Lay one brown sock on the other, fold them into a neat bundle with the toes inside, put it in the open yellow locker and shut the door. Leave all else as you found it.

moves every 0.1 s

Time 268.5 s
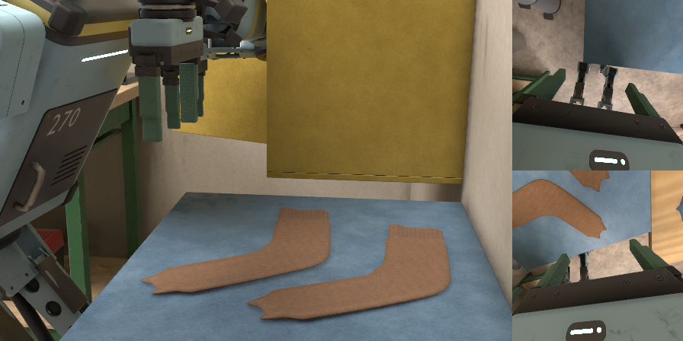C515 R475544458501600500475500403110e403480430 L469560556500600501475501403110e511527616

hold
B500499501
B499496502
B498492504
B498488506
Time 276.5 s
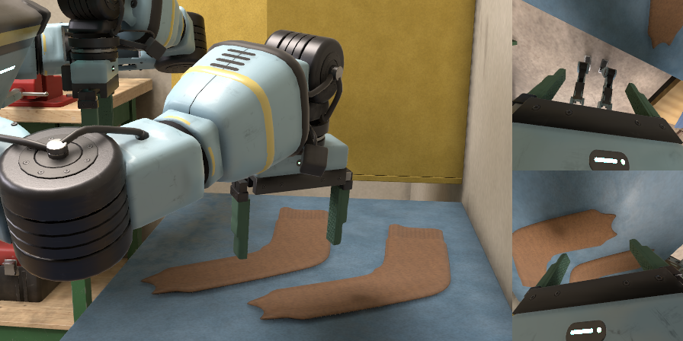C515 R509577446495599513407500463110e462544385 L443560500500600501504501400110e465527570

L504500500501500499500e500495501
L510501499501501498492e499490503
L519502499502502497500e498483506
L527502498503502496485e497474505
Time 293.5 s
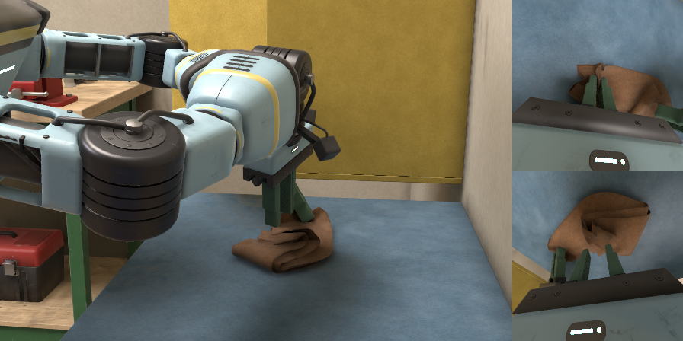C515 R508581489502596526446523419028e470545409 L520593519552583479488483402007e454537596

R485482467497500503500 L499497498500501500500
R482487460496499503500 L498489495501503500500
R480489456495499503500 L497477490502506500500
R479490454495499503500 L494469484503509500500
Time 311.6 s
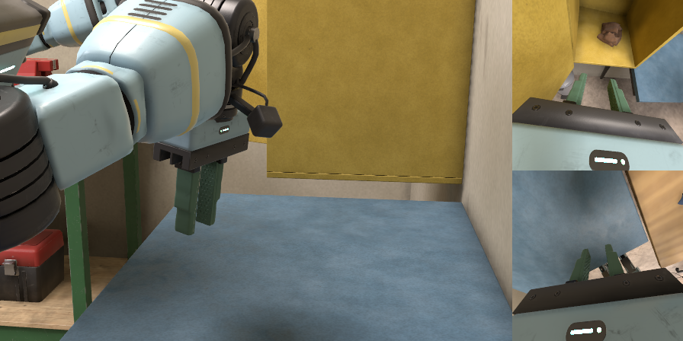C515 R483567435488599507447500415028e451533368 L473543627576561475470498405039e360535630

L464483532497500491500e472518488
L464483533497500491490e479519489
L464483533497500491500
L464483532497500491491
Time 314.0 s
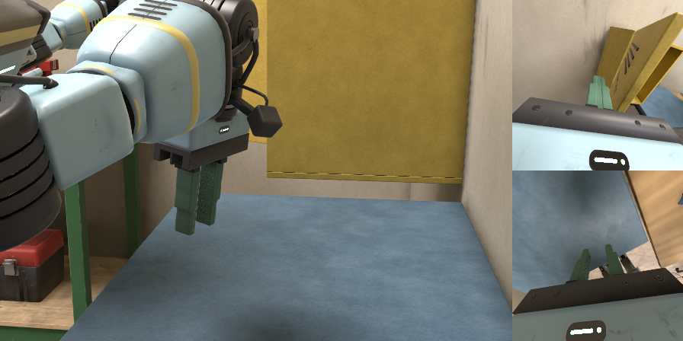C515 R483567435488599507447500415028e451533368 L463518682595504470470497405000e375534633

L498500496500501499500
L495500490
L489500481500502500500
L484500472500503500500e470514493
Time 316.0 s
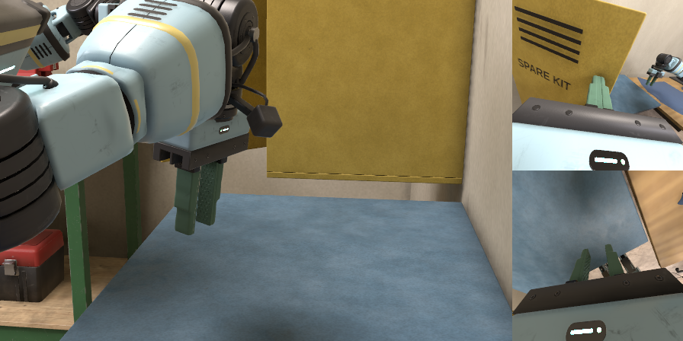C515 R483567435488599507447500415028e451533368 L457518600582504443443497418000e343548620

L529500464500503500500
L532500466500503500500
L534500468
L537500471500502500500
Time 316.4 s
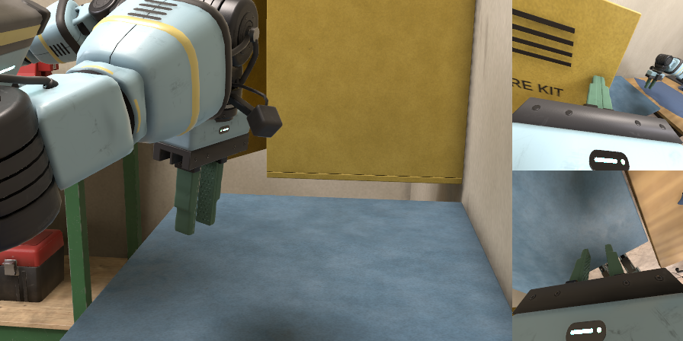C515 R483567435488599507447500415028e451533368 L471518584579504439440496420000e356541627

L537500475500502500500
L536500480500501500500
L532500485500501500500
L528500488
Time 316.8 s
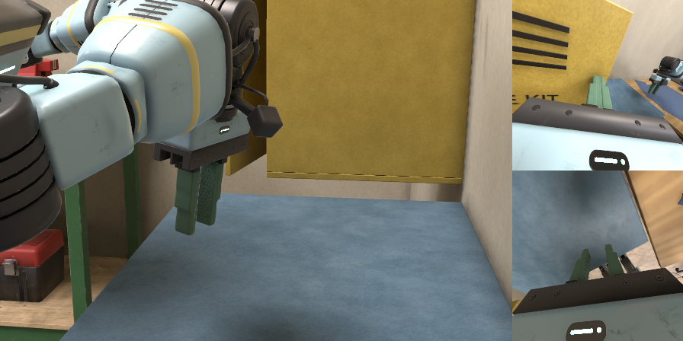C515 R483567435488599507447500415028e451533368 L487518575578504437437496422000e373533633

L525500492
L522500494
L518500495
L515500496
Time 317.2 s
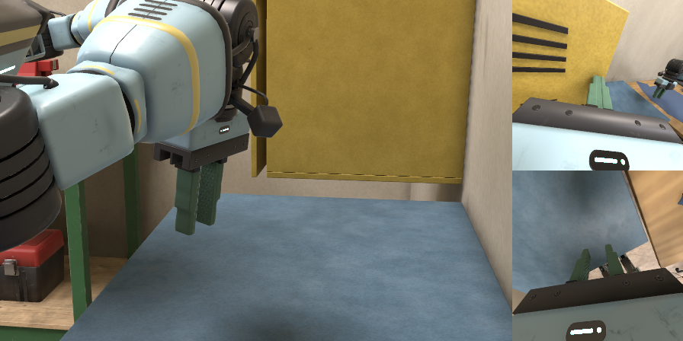C515 R483567435488599507447500415028e451533368 L497518572578504437437496422000e384529633

L511500498500501500500
L506500499
hold
L502500500
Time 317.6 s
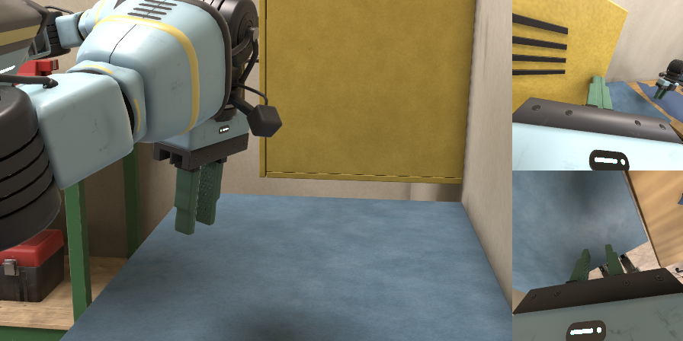C515 R483567435488599507447500415028e451533368 L500518571577504436436496423000e387528633

hold
hold
L498500500500499500510
L494500501500499500513
L486500503
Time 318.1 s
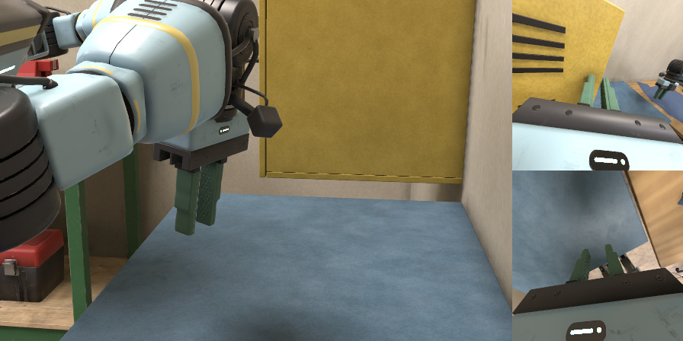C515 R483567435488599507447500415028e451533368 L498518571577504437437497422013e385528633

L478500504500500500514
L471500505
L467500504500501500510e468515496
L469500504
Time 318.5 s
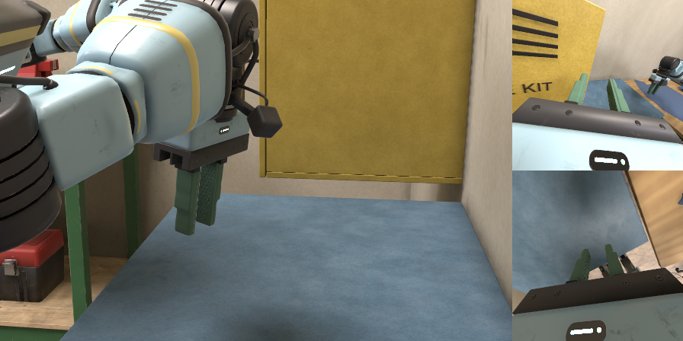C515 R483567435488599507447500415028e451533368 L485518573577504437437497423037e373533633

L475500503500500500503
L483500502
L490500501
L495500500
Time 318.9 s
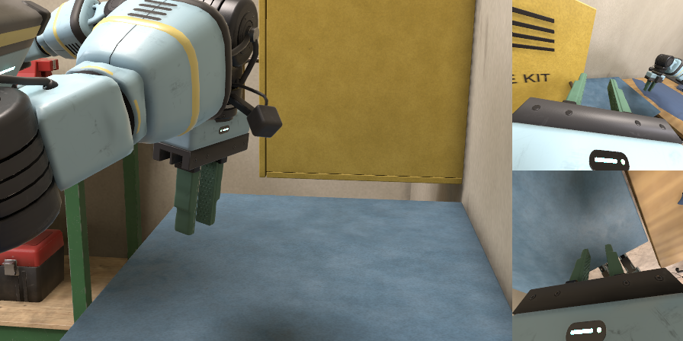C515 R483567435488599507447500415028e451533368 L478518574577504437437496423040e365536631

hold
hold
hold
hold
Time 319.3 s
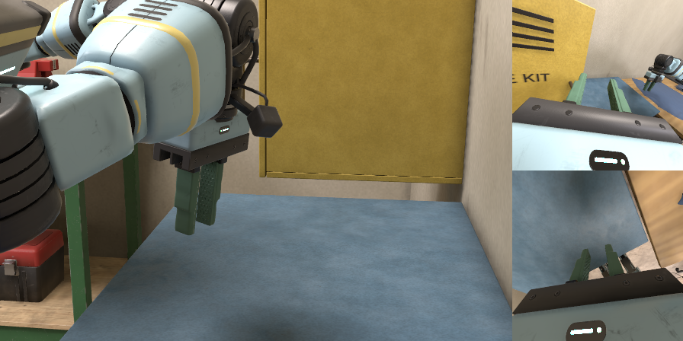C515 R483567435488599507447500415028e451533368 L478518574577504437437496423040e365536631

hold
hold
hold
hold
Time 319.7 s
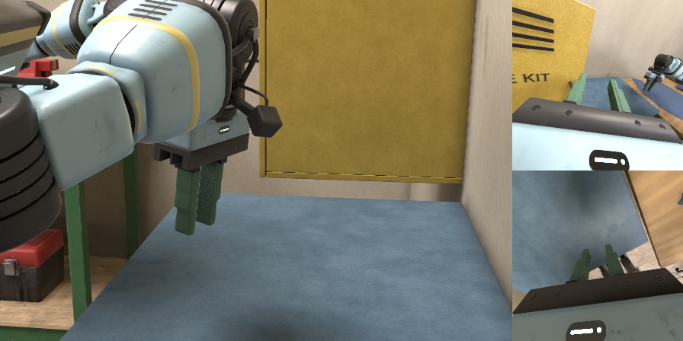C515 R483567435488599507447500415028e451533368 L478518574577504437437496423040e365536631

done
